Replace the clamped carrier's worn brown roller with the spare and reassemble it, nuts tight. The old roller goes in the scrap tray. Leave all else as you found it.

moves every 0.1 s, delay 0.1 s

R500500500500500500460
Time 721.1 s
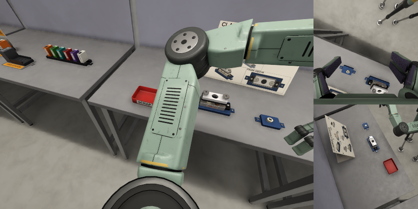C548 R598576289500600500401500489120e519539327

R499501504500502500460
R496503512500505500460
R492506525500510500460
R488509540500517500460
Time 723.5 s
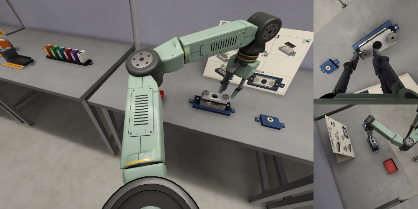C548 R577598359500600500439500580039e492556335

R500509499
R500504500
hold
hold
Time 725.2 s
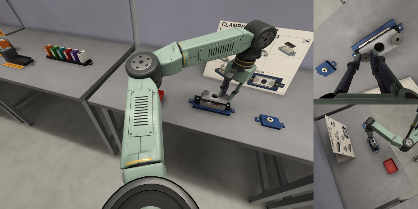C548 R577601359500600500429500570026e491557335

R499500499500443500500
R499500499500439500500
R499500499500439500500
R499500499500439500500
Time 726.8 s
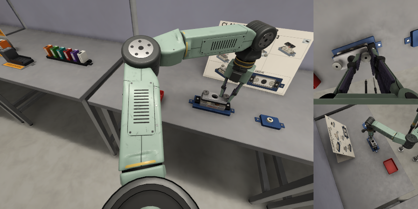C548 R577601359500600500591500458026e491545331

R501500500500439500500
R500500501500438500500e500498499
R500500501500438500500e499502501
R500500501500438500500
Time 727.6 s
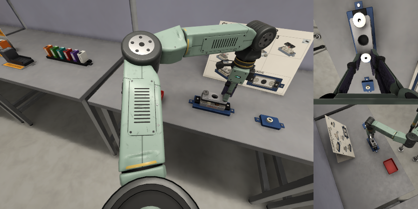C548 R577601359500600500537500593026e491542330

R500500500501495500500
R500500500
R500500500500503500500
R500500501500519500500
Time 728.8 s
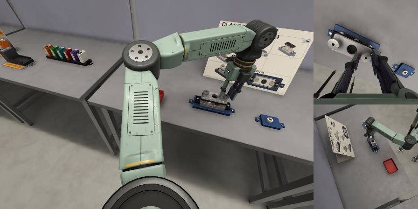C548 R577601359500600500600500491034e491551333

R500500500500557500500
R500500500500556500500
R500500500500556500500
R501500500500557500500
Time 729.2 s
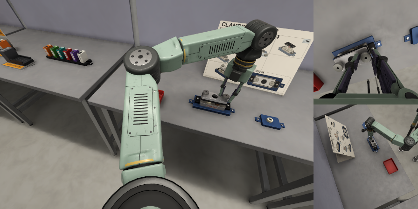C548 R576601359500600500561500421034e491554334

R500501500500556500500
R500501500500556500500
R500500500500556500500e500500500
R500500499500556500500e499496499
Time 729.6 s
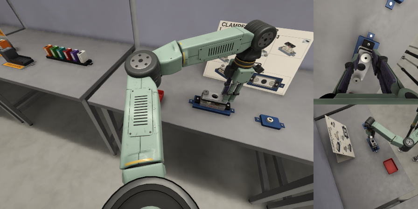C548 R577601359500600500483500401034e491557335

R500500500500557500500
R500500500500556500500
R500500500500555500500e500499500
R500500500500556500500e498493498
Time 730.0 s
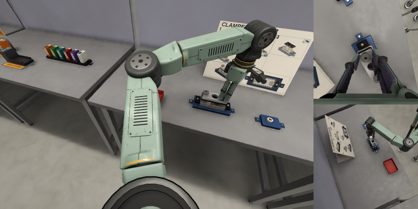C548 R577601359500600500416500445034e491557335

R500499500500556500500
R500500500500557500500
R500500500500557500500
R500500500500557500500e499496499
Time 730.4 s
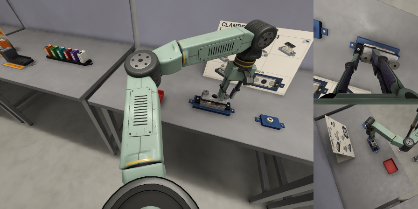C548 R577601359500600500403500524034e491558335

R500500500500553500466
R500500500500538500500
R501501500500519500500
R500500500500507500500
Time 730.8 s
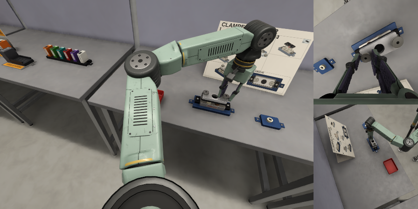C548 R577601359500600500437500578027e491557335

hold
hold
hold
hold
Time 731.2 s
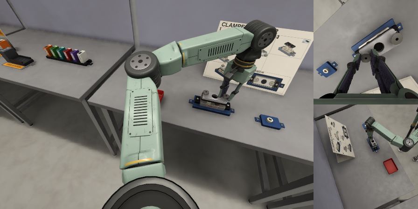C548 R577601359500600500440500580026e491557335

R500500500500484500500
R500500500500467500500
R500500500500453500500
R500500500500444500500e500488497
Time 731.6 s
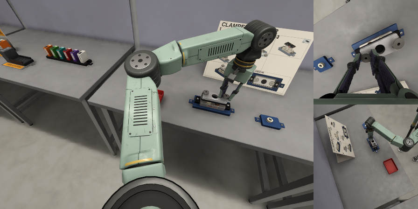C548 R577601359500600500418500558026e491555335

R500500500500440500500
R500500500500439500500
R499500500500438500500
R499500500500439500500
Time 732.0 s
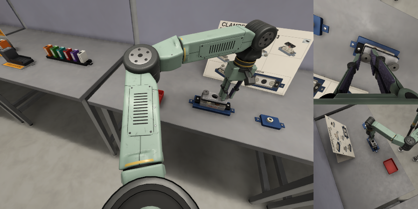C548 R577601359500600500403500474026e491550333

R499500500499440500500
R500500500500439500500
R500500500500438500500
R500500500500439500500e500498499
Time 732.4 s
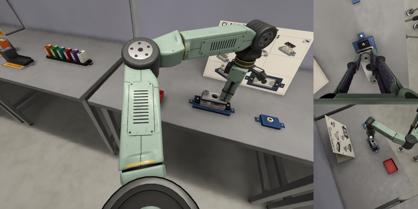C548 R577601359500600500459500409026e491545331

R500500499500439500500
R500500499500439500500e500500500
R500500499500438500500e500502501
R500500499500440500500
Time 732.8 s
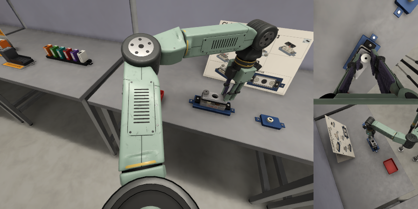C548 R577600359500600500546500411026e491545331

R500500499500439500500e500502501
R500500499500439500500
R500500499500439500500e500500500
R500500500500439500500e500503501
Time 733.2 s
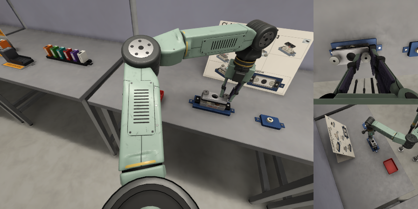C548 R577601359500600500598500479026e491545331

R500500500500439500500
R500500500500440500500e500502501
R500500500500439500500e500503501
R500500500500442500500
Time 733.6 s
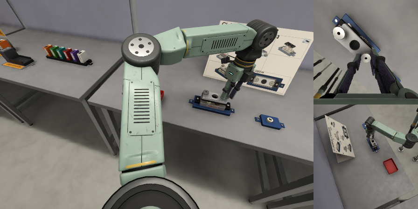C548 R576601359500600500578500563026e491545332

R500500500500454500500
R500500500500471500510
R500500500500486500508
hold
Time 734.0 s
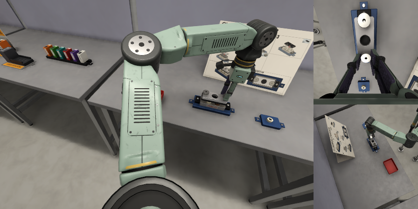C548 R577600359500600500530500595028e491542330

hold
R500500500500503500500
R500500500500518500500
R500500500500536500500
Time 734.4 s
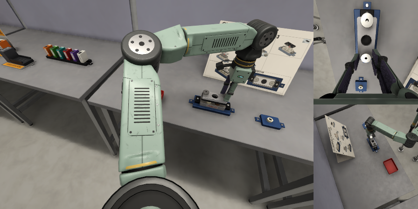C548 R577600359500600500533500594034e491543331

R500500500500548500500
R500500500500554500500
R500500500500555500500
R501500500500557500500
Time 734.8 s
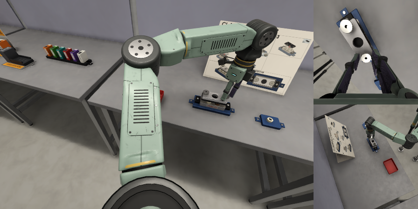C548 R577600359500600500586500550034e491547332

R500501500500557500500
R500500500500557500500
R500500500500556500500
R501500500500556500500e501513504
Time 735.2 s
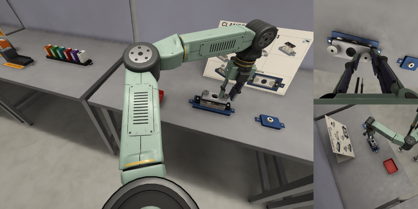C548 R577600359500600500595500470034e491552334

R500501500500556500500
R500500500500557500500
R500500500500556500500
R500500500500556500500
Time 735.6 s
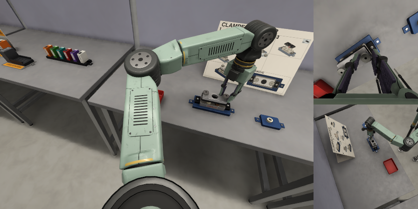C548 R577601359500600500543500410034e491557335

R500500500500556500500e499497499
R500500500500555500500
R500500500500555500500
R500501500500556500500
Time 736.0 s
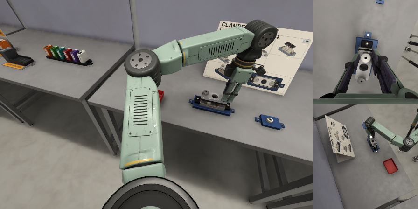C548 R577601359500600500463500407034e491557335

R500500500500556500500e499497499
R500499500500555500500e500491498
R500499500500555500500
R500500500500556500500
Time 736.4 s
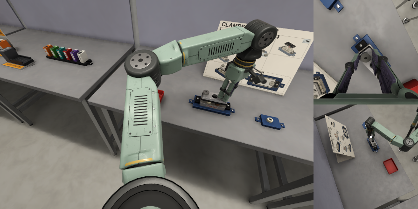C548 R577600359500600500407500464034e491556335

R500501500500556500500
R500500500500556500500e500495499
R500500500500556500500
R500500500500554500466
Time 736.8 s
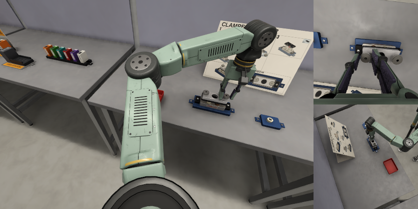C548 R577601359500600500410500543034e491556335

R500501500500538500500
R500500500500519500500
hold
hold
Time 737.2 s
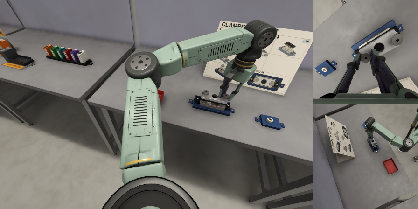C548 R577601359500600500439500580026e491558335

hold
R500499500500485500500
R500499500500468500500
R499499500500453501500
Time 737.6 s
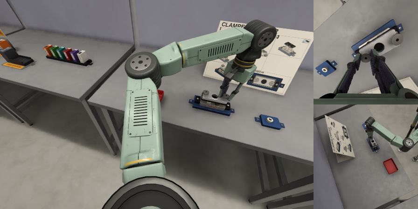C548 R577601359500600500428500570026e491557335

R499499500500445501500
R499499500500440500500e498485496
R499499500500440500500
R500499500500439500500
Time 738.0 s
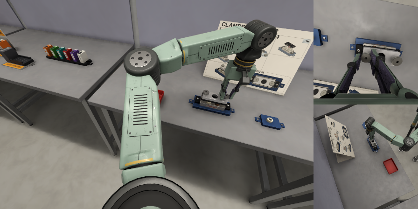C548 R577601359500600500400500497026e490552334

R500499500500439500500
R500499499500439500500
R500499499500438500500
R500499499500438500500
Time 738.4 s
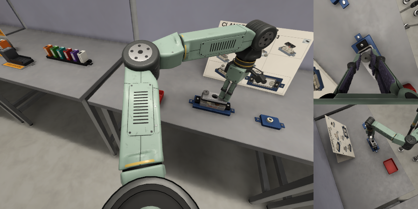C548 R577601359500600500440500420026e490547332

R500499499500439500500e500495498
R500499499500440500500e500501500
R500499499500440500500
R500499499500440500500e500499500
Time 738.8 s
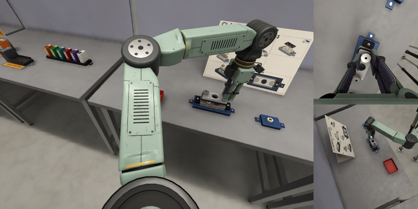C548 R577600359500600500524500403026e491545331

R500499500500438500500e500502501
R500499500500440500500
R500499500500438500500e500501500
R500499500500439500500
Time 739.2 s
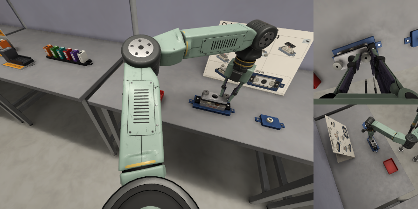C548 R577601359500600500591500458026e491545331

R500499500500440500500e500502501
R500499500500439500500e500503501
R500499500500439500500
R500499500500439500500e500501500
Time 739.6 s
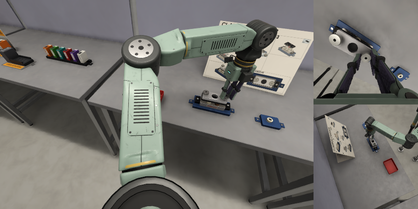C548 R577600359500600500590500544026e491544331

R500499500500442500500
R500499500500456500500e500499500
R500499500500471500510
R500499500500485500508
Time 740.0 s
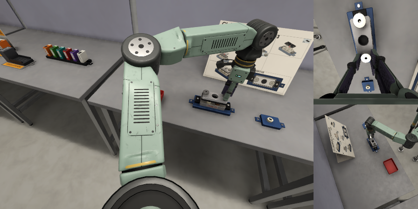C548 R577600359500600500537500593026e491545331

hold
hold
R500501500500504500500
R500501500500519500500
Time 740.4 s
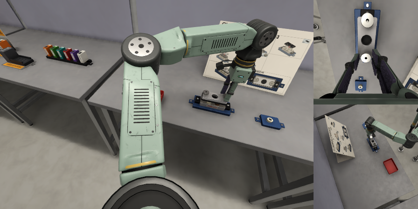C548 R577600359500600500529500596034e491544331

R500500500500536500500
R500500500500547500500
R500500500500554500500
R500500500500556500500
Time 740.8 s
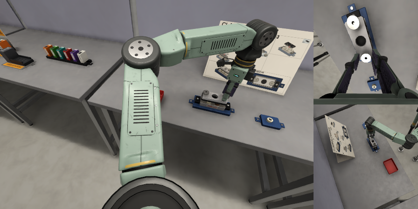C548 R577600359500600500575500566034e491548332

R500500500500556500500
R500500500500556500500
R500500500500555500500
R500500500500555500500
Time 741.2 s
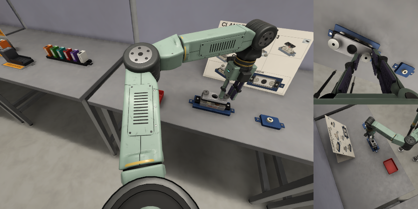C548 R577600359500600500600500490034e491552334

R500501500500556500500
R501500500500556500500
R500500500500556500500
R500500500500556500500
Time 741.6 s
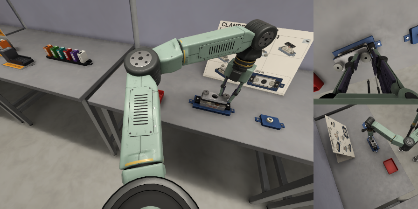C548 R577600359500600500561500421034e491555335

R500500500500556499500e499500500
R500500500500556500500
R500500500500557500500
R501500500500556500500
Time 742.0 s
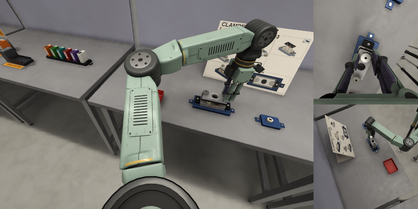C548 R577600359500600500483500402034e491557335

R500500500500556500500e499497499
R500500500500555500500e499492498
R500500500500556500500
R500500500500557500500
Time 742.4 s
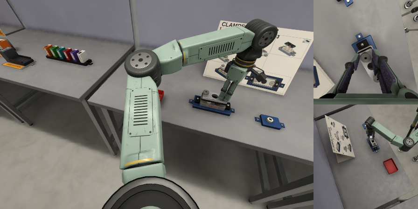C548 R577600359500600500416500445034e491556335

R500500500500557500500
R500500500500557500500e500495499
R500500500500555500500
R499500500500555500500
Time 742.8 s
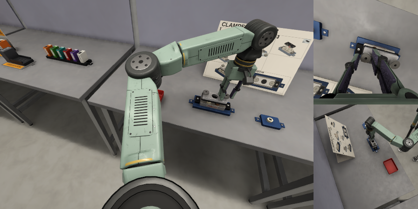C548 R577600359500600500403500524034e491556335

R500501500500553500466
R500500500500537500500
R500499500500519500500
R500500500500507500500
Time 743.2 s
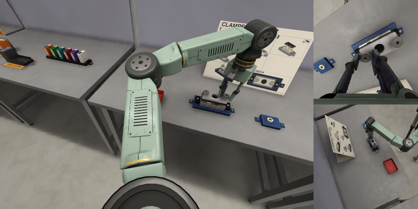C548 R577600359500600500437500577027e491558335

R500500500500502500500
hold
hold
hold
